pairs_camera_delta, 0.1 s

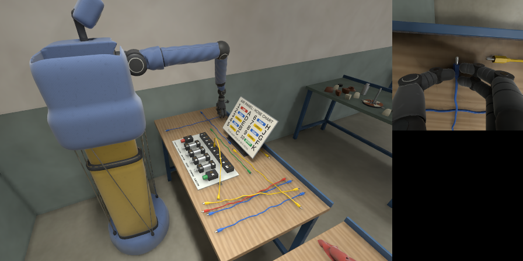R 242 -139 1924, 3 83 56, 39 51 -77, 6, tips 0 -17 158, 15 12 160, -15 11 160. Base. Camera 1847, -2 -82 -57

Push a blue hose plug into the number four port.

position x=+0 y=+0 z=+0 rotation rx=+0.0 ry=+0.0 rz=+0.0 grip=-6 thumb thumb_x=+0 thumb_y=+5 thumb_z=-2 index index_x=+0 index_y=-5 index_z=-2 middle middle_x=+0 middle_y=-4 middle_z=-2 | base forward=+0 left=+0 turn_left=+0.0
